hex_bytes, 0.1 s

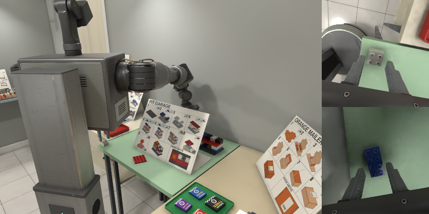R 166 604 1347, 12 99 -10, -57 -1 -82, 42. L -364 604 1205, 0 100 0, 74 0 68, 41. Base. Camera 652, -1 33 94, 100 4 0

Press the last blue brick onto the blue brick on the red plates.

8008008008008008009F6800800800800800800A0F800800800
